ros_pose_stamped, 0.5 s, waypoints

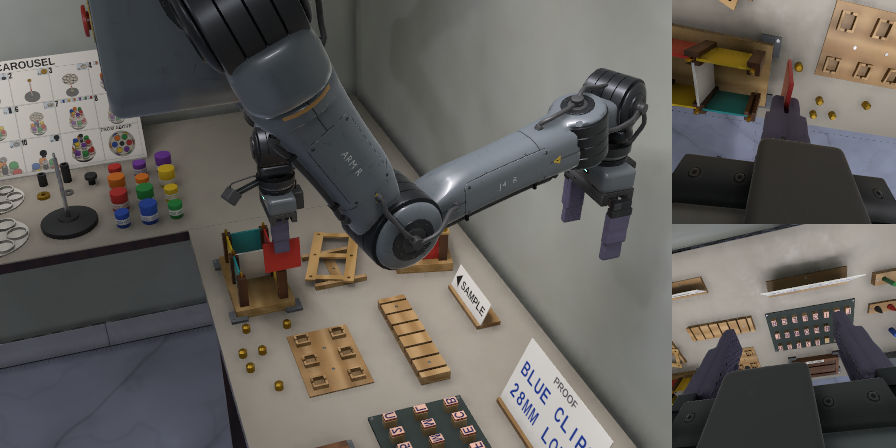R 546 -97 368, 0 0 -100, 0 -100 0, 94. L 168 306 171, 0 0 -100, 0 -100 0, 3. Base. Camera -82 -958 1035, 23 81 -54, 96 -29 -3
right_pose: {position: {x: 0.5461, y: -0.0971, z: 0.3681}, orientation: {x: -1.000, y: 0.000, z: 0.000, w: 0.001}}
right_gripper: {position: 0.0940}
left_pose: {position: {x: 0.1677, y: 0.3056, z: 0.1713}, orientation: {x: 1.000, y: 0.000, z: 0.001, w: 0.001}}
left_gripper: {position: 0.0028}
base: {forward: 0.0000, left: 0.0000, turn_left: 0.000}

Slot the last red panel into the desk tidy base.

right_pose: {position: {x: 0.5462, y: -0.0968, z: 0.3683}, orientation: {x: -1.000, y: 0.000, z: 0.000, w: 0.000}}
left_pose: {position: {x: 0.1322, y: 0.3482, z: 0.1581}, orientation: {x: 1.000, y: 0.001, z: 0.001, w: 0.000}}
left_gripper: {position: 0.0000}
base: {forward: -0.0004, left: -0.0002, turn_left: 0.000}
